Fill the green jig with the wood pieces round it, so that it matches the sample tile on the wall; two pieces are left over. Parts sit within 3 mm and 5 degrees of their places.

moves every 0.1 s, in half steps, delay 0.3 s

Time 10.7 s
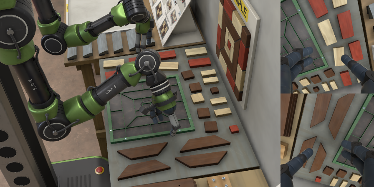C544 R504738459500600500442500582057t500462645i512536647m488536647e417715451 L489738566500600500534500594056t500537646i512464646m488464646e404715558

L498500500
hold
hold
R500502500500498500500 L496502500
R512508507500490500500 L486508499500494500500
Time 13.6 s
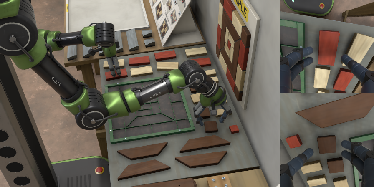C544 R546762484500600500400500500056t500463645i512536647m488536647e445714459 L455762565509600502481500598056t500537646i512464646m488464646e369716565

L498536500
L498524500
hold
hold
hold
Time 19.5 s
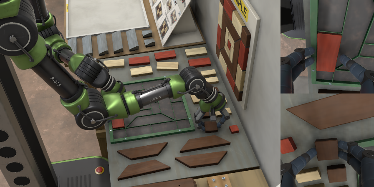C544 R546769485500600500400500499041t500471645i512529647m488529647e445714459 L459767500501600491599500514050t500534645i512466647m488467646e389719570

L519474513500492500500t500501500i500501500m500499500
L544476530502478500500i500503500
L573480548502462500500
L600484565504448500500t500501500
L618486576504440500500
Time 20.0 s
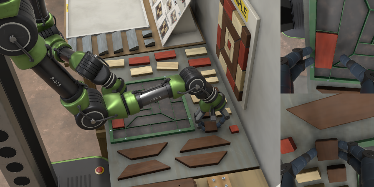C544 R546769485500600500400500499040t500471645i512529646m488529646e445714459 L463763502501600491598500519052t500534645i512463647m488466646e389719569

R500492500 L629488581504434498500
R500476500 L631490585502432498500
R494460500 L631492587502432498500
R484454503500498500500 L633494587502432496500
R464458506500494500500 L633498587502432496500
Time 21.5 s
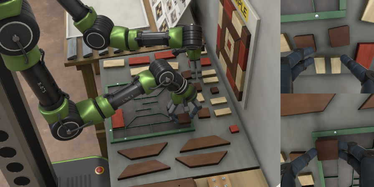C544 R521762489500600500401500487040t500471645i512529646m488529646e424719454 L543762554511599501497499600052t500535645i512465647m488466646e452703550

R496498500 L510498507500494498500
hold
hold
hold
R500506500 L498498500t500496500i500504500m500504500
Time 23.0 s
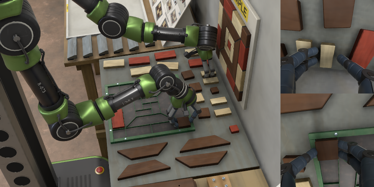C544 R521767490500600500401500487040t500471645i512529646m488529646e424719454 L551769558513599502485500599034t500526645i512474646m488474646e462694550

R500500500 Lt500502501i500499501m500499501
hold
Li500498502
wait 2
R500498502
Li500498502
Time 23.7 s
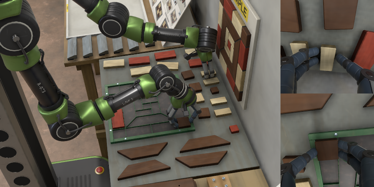C544 R521767490500600500401500487040t500471645i512529646m488529646e424719454 L551770558513599502485500599034t500526646i512475646m488475647e463694550

hold
Li500497502
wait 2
Rt500504499i500496499m500496499 Lt500495500i500505501m500505500
Rt500501500i500499500m500499500 Li500505500
Rt500498500i500502500m500502500 Lt500495500i500505500m500505500
Rt500497500i500503500m500503500 L496506502t500495500i500506500m500505500
Rt500496500i500504500m500504500 Lt500499500m500501500
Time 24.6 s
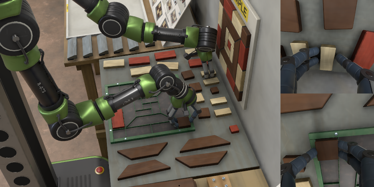C544 R521767490500600500401500487041t500471645i512529646m488529646e425719454 L551769558513599501485501599029t500523646i512476647m488478647e463694550

Rt500495500i500505500m500505500
Rt500495500 Lt500496499i500502499m500503499
Ri500503500m500503500 Lt500492497i500505498m500506498
Rt500498501i500502500m500502500 Lt500488496i500508497m500509497
Lm500509497
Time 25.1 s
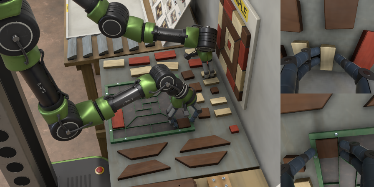C544 R521767490500600500401500487052t500465645i512534646m488534646e425719454 L551769558513599501485501599026t500522646i512478647m488479647e463694550

R498494500 L496494502
R498484500 L496476502
R500476498500506500500 L494462500500502500500
R506472494500516500500 L488456495500506500500
R508478494500518500500 L473462487500514502500
R506488494 L457472480502526502500
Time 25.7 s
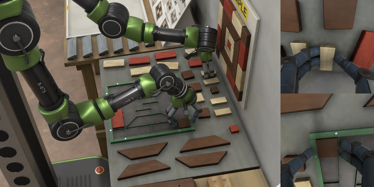C544 R522765490500600500401500487055t500463646i512536646m488536646e425719454 L551768558513599502485500599024t500520645i512479646m488479647e461695551

L438482469502538502500
L420490460502550504500
R506498496500516498500 L403492451500560504500
R519496487500544498500 L391494446500568504500
R533494482500572500500 L379494440500574504500
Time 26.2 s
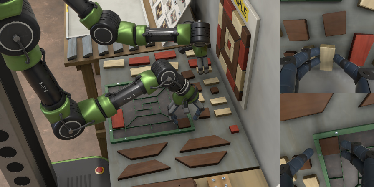C544 R523762489500600500400500495055t500463646i512536646m488536646e426719455 L544761555512599501500499600024t500520645i512479646m488479647e452703550

R543494484500590500500 L366496433500584502500
R546494496498598500500 L356500428498590502500
R545496510498600500500 L348504424496596500500
R542496530498602500500 L348506424496596500500
R541498548498602500500 L350506426494594498500
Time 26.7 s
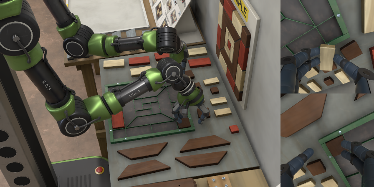C544 R528762486500600501405499533055t500463646i512536646m488536646e433718458 L519760542508600496551499586024t500520645i512479646m488479647e423716552

R537498560498596498500 L372508435494580498500
R531500564498588498500 L401510449494560498500
R523500557500572500500 L438510467496538498500
R516500543500552500500 L469506484496520500500
R509498526500530500500
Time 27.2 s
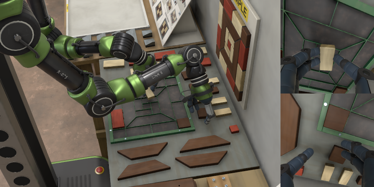C544 R538762494500600500463500593055t500463646i512536646m488536646e457706473 L484761524503599489597500526024t500520645i512479646m488479647e387720564

R503498510500514500500
L498500498
R498498500
hold
hold
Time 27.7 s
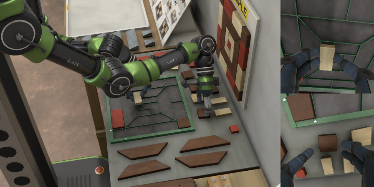C544 R542762502500600499494501600055t500463646i512536646m488536646e465699478 L479762521502599487599500513024t500520645i512479646m488479647e384719566

R496516500 L500500494508502502500
R496530500 L499502490514504501500
R496538500 L499508490
R498534500 L498514494
R496524500 L498520498
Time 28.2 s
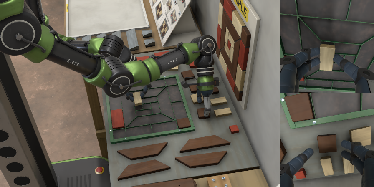C544 R541764502500600500494500600055t500463646i512536646m488536646e465699478 L479762521501600491599500512024t500520645i512479646m488479647e386719565

L498520500
L498520500
L500516500
hold
R500498498
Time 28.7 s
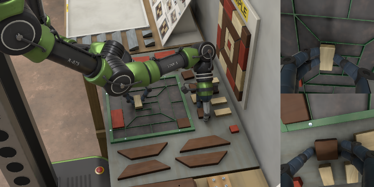C544 R541769502500600500494500600055t500463646i512536646m488536646e465698479 L479766520501600493599500512024t500520645i512479646m488479647e386719565

Lt500491497m500510497
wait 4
Rt500505500i500495500m500495500 Lt500496499i500504500m500505499
Lt500499500i500501500m500501500
Rt500505500 Lt500502500i500499500m500499500
Rt500505500i500495500m500495500 Lt500503500i500497500m500497500
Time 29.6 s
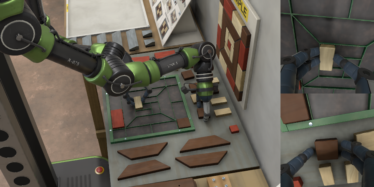C544 R541769502500600500494500600054t500464646i512535646m488535646e466698479 L479768520501600493599500512024t500520645i512478646m488479647e386719565

Rt500506500i500495500m500495500 Lt500504500i500496500m500496500
Rt500506500i500495500m500495500 Lt500510500i500492499m500492499
Rt500501499i500499500m500499500 Lt500518501i500488500m500488500
Rt500505498i500497499m500497499 L498500498t500520500i500491500
Rt500509497i500494498m500494498 Lt500517500m500493500
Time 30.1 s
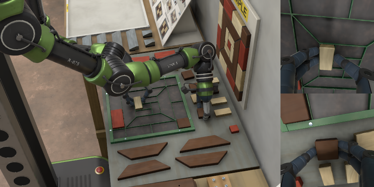C544 R541769502500600500494500600042t500470646i512529647m488529647e466698479 L479768520501600493599500512032t500523645i512474646m488474647e386719565

Rt500511497i500492498m500492498 Lt500512499
Li500499500
Lt500501500i500499500
Lt500494501
Rt500509498 Lt500492501
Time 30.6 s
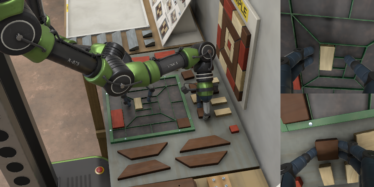C544 R541769502500600500494500600040t500472645i512529646m488529646e466698479 L479768520501600493599500512063t500545645i512465646m488464647e386719565

Lt500492501
Lt500494500
Lt500495500
Lt500496500
R498490500 L498494500
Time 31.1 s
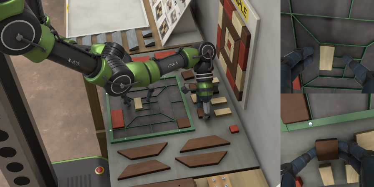C544 R541769502500600500494500600040t500472645i512529646m488529646e466698479 L479768520501600493599500512057t500539646i512465646m488464647e386719565

R498474500 L498482500
R494462504500494500500 L496472506502496502500t500499500
R489458513500486500500 L491468519502486502500t500502500
R478462531500468500500 L480474543502470502500
R467466554500446500500 L468480572502450502500
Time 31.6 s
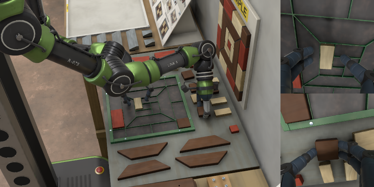C544 R541766503500600500493500600040t500472645i512529646m488529646e465699478 L479765521501600493599500512053t500535646i512465646m488464647e386719565

R454474573500426500500 L455486597502434504500
R446482585500414500500 L448488615502422504500
R441492591500408500500 L445492625504416504500
R441498593500404500500 L445494629506412506500
R441500593502402500500 L445498629506410506500
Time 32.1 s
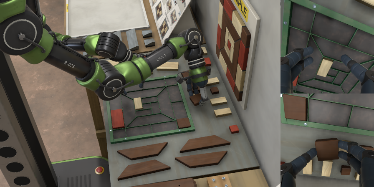C544 R535759513500600500457500590040t500472645i512529646m488529646e458703480 L473761534501600494590502544055t500537646i512465646m488464647e381718567

R443500593502402500500 L445502627506410504500
R443502591502406500500 L445506625506414504500
R445510587502410500500 L446508621506418502500
R452514577502422500500 L454506605506428502500
R463514556502440500500 L464506578504446502500
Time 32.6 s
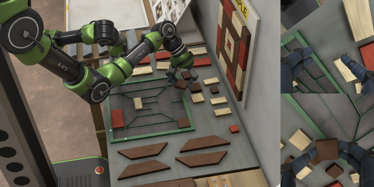C544 R522759535500600499407500536040t500472645i512529646m488529646e445709481 L460760564501600497541503591055t500537646i512465646m488464647e369716565

R476510535502462500500 L478504547504466502500
L489502523
R496502504502494500500
hold
hold
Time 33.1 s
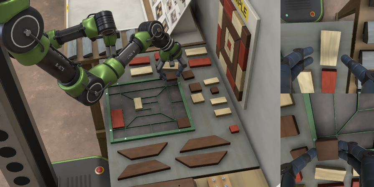C544 R513762549500600500401500487040t500472645i512529646m488529646e440710481 L452762583500600499497501600055t500537646i512464646m488464647e367715555

R498498498
hold
L500498498500498500500
R498498496
hold
R498498496 L498500498
hold
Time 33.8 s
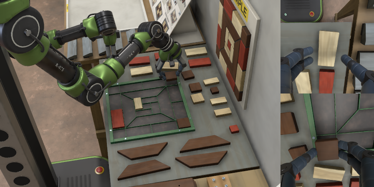C544 R513762549500600500401500486040t500472645i512529646m488529646e440711481 L452762583500600500497500600055t500537646i512464646m488464647e368715555

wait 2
R500504498 L498514498
R500512500 L498530500500502500500
R500518500 L498540500
R498520498 L498538498
R498516498 L498524498
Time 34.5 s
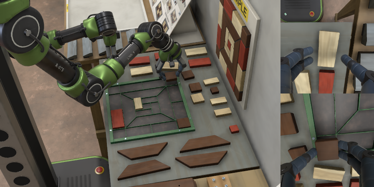C544 R513763549500600500401500486040t500472645i512529646m488529646e440711481 L452764583500600500497500600055t500537646i512464646m488464647e367715555

R498512498
R500508498
L498500498
hold
hold
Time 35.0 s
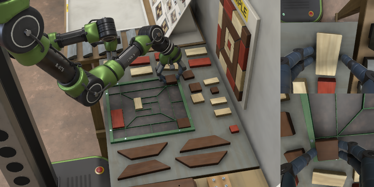C544 R513767549500600500401500486040t500472645i512529646m488529646e440711481 L452770583500600500497500600055t500537646i512464646m488464647e367715555

hold
Rt500504499i500496499m500496499 Lt500495500i500505500m500505500
Rt500501500i500499500m500499500
Rt500498500i500502500m500502500 Lt500495500m500505500
R498498498t500497500i500503500m500503500 Lt500495500i500505500m500505500
Rt500496500i500504500m500504500 Lt500495500i500505500m500505500
Ri500504500m500504500 Lt500495500i500505500m500505500
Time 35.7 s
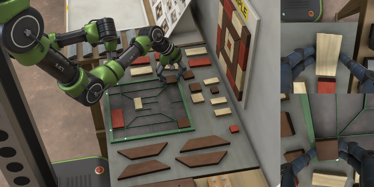C544 R513767549500600500401500486042t500471645i512529646m488529646e440711481 L452770583500600500497500600048t500533646i512468646m488467647e367715555

Rt500497500 Lt500500499i500499500m500505500
Rt500497500 Lt500496499i500502499m500503499
Lt500492498i500505499m500505499
Lt500488497i500508498m500507498
R498492498 L498490498
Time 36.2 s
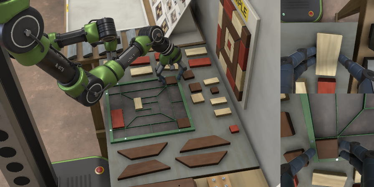C544 R513767549500600500401500486050t500466645i512534646m488534646e440711481 L452770583500600500497500600042t500530646i512471647m488471647e367715555

R498482498 L498474498i500508499m500508498
R508474494 L500460492500504500500t500491498
R525472487 L501456480500512500500
R559476471500498500500 L502458458500528500500
R598484453500496500500 L502464434500546500500
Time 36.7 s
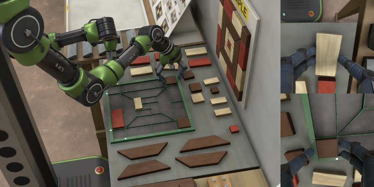C544 R513765549500600500401500486053t500465645i512534646m488534646e440711481 L452767583500600500497500600040t500528645i512471646m488471647e367715555

R613492444500496500500 L505474410500562500500
R600498451500496500500 L506484394500572500500
R564502467 L506492382500580500500
R529500482 L505498376498586500500
R508498494 L505500372498588500500
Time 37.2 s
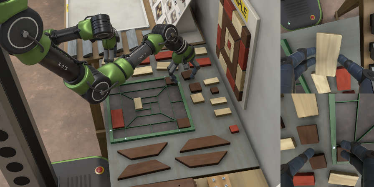C544 R531761541499600500401499484053t500465645i512534646m488534646e450707481 L453759570500600500528500596040t500528645i512471647m488471647e363713564

L507500371498590500500
L507502371498588500500
L507508375496584500500
L506514392496572500500
L504514418498556500500
